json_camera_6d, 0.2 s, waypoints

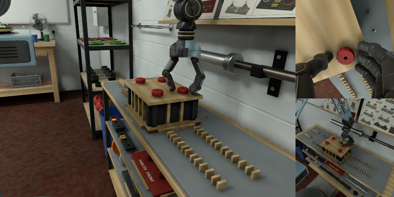R 135 -47 837, -1 95 32, 99 5 -11, 54, tips 0 -39 176, 30 37 178, 0 38 178, -30 38 178. Camera 389, 1 -94 -33
{"arm": {"position": [0.135, -0.047, 0.837], "rotation": [0.121, -0.314, 0.942, 0.993, 0.051, -0.110], "gripper": 0.054, "thumb": [0.000, -0.039, 0.176], "index": [0.030, 0.037, 0.178], "middle": [0.000, 0.038, 0.178], "ring": [-0.030, 0.038, 0.178]}}

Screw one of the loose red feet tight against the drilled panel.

{"arm": {"position": [0.135, -0.046, 0.837], "rotation": [-0.381, -0.297, 0.876, 0.925, -0.115, 0.363], "gripper": 0.054, "thumb": [0.000, -0.040, 0.176], "index": [0.030, 0.037, 0.178], "middle": [0.000, 0.038, 0.178], "ring": [-0.030, 0.038, 0.178]}}
